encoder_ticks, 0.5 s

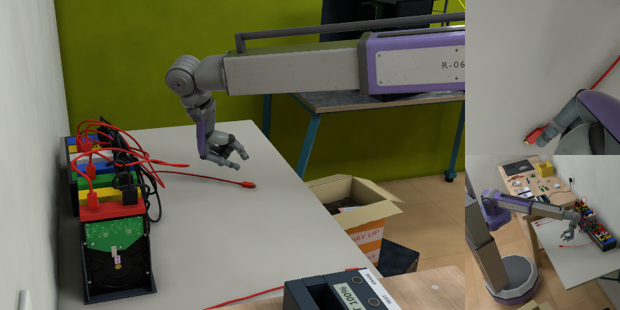R joints 55 80 236 -15 -98 -11, 357 -519 77, -70 49 -51, 28 -47 -84, 5, tips 15 31 122, 15 65 123, 6 36 87, -9 32 78, -18 32 71. Torso joints 705. Base. Camera 992 348 604, -52 -74 -43, -82 57 2
2671,2955,236,1876,929,1928,5,15,31,122,15,65,123,6,36,87,-9,32,78,-18,32,71,705,0,0,2048

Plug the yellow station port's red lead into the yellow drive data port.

2661,2938,258,1747,857,2274,4,15,31,122,15,65,123,6,36,87,-9,31,77,-18,33,70,705,0,0,2048
